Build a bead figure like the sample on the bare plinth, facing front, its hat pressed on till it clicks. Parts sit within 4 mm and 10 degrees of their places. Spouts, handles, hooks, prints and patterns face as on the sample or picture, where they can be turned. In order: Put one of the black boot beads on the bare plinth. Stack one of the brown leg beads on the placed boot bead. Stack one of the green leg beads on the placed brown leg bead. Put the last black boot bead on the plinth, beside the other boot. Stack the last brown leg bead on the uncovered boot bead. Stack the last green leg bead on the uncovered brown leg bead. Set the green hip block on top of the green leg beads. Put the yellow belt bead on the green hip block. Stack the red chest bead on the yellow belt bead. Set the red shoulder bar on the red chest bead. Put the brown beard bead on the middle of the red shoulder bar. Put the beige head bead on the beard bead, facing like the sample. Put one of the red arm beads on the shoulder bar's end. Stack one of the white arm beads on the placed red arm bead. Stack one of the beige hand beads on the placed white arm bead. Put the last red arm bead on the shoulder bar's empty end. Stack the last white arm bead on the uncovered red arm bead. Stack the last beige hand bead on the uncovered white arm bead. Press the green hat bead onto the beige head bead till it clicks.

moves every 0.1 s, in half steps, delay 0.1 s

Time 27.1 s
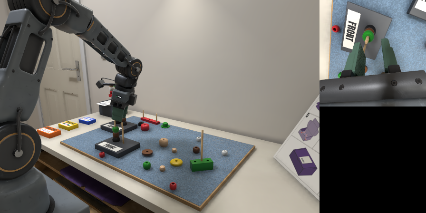C516 R464565453472596505519500598031e438480386

R584492544504518517500
R578506551505520518500
R567518563507522517500
R555526576508524518500
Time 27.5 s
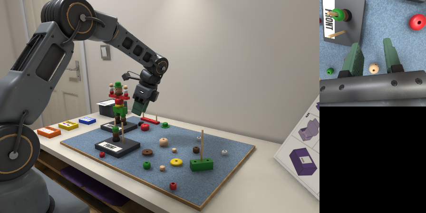C516 R481565464461591513534501594037e451490395

R533534586508524518500
R513538590508522518500
R492540592509522517500
R478540590511520515500
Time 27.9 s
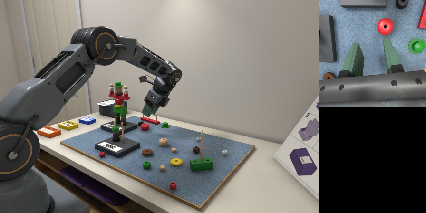C516 R485573484452584526549501587037e460506407

R463540588511518512500
R456538584509518511500
R451534575509516511500
R456530560506512508500
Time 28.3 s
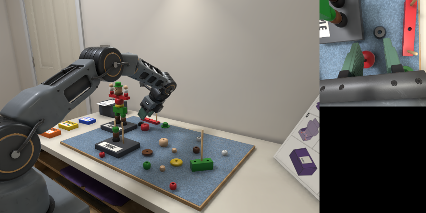C516 R477581501449578537559501581037e459517415

R468522541504508504500
R481516524503504503500
R492508509
hold
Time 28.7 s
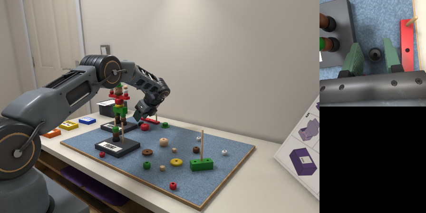C516 R472584507448575540562501578037e457521418

R499498501
hold
R500500500
R500508500
R500518500
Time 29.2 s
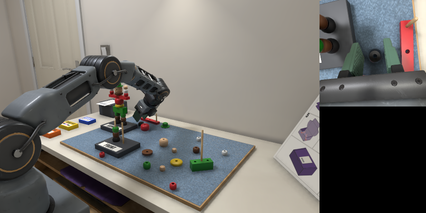C516 R472585508448575540562501578037e457521418

R500522500
R499520499501500501488
R500514500
R500510500
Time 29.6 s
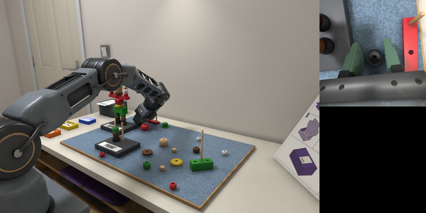C516 R472589508448575541562501578037e458523419

R500504500
hold
hold
hold
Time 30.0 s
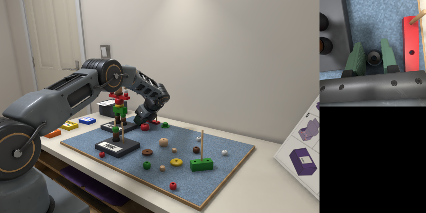C516 R472590508448575541562501578029e458523419

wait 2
R504484496
R508466485
R519450461
R529444438
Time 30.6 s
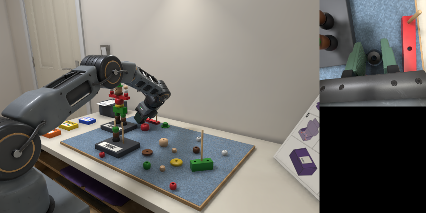C516 R474583504448575541562500578029e458517416

R531444418
R525452410
R512460406
R499464405499498499500
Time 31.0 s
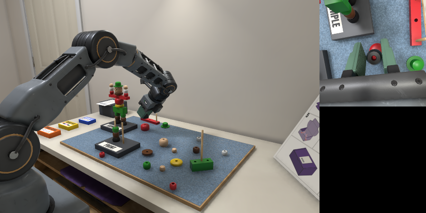C516 R480572485448575542563500578029e458500403

R481466408
R465470407
R447474412499498501500
R438478422
